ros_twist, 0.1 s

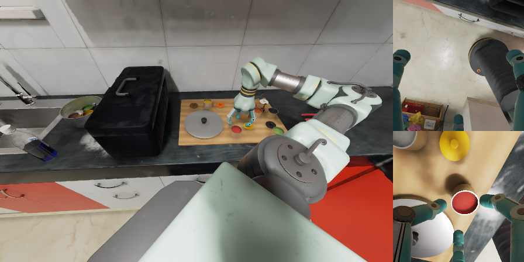R 238 -547 104, 0 0 -100, -58 82 0, 60, tips 0 -28 147, 37 22 146, -37 21 147. L 521 192 436, 0 0 -100, 0 -100 0, 142, tips 0 82 147, 71 -41 147, -71 -41 147. Base. Head -48 48. Camera 77 -61 548, 45 -50 -74, -74 -67 0

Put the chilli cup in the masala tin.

right_twist: {linear: {x: -0.002, y: -0.005, z: -0.089}, angular: {x: 0.00, y: 0.00, z: 0.00}}
right_gripper: {position: 0.060}
right_thumb: {thumb_x: 0.000, thumb_y: 0.000, thumb_z: 0.000}
right_index: {index_x: 0.000, index_y: 0.000, index_z: 0.000}
right_middle: {middle_x: 0.000, middle_y: 0.000, middle_z: 0.000}
left_twist: {linear: {x: 0.000, y: 0.000, z: 0.000}, angular: {x: 0.00, y: 0.00, z: 0.00}}
left_gripper: {position: 0.142}
left_thumb: {thumb_x: 0.000, thumb_y: 0.000, thumb_z: 0.000}
left_index: {index_x: 0.000, index_y: 0.000, index_z: 0.000}
left_middle: {middle_x: 0.000, middle_y: 0.000, middle_z: 0.000}
cmd_vel: {linear: {x: 0.000, y: 0.000}, angular: {z: 0.00}}
head: {pan: 0.00, tilt: 0.00}
